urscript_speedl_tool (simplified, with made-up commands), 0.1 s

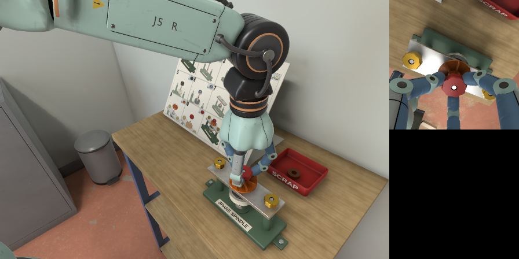R 70 352 322, -1 100 0, 57 0 -82, 29, tips 0 -23 146, 19 11 145, -20 10 146. Base. Camera 486, -5 59 80, 100 9 0

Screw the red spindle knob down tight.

speedl(in_tool([0.000, 0.000, 0.000, -0.02, -0.02, 2.22]), a=5)
rq_move(230)
set_thumb([0.000, 0.000, 0.000])
set_index([0.000, 0.000, 0.000])
set_middle([0.000, 0.000, 0.000])
set_base([0.000, 0.000, 0.00])
